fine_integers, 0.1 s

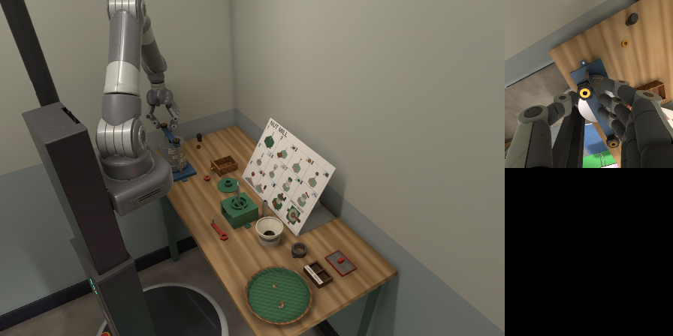R 401 428 1009, 0 0 -100, 78 -63 0, 37, tips 0 -31 176, 30 28 178, 0 29 178, -30 29 178. Camera -253 -948 1863, 52 61 -60, 76 -65 -1
40072,42755,100876,28309,13579,-7,3656,0,-3108,17619,3034,2815,17798,0,2878,17832,-3034,2854,17811

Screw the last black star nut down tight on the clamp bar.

42611,44383,100837,28344,13525,14,3847,0,-3290,17664,3034,2841,17805,0,2855,17828,-3034,2882,17799
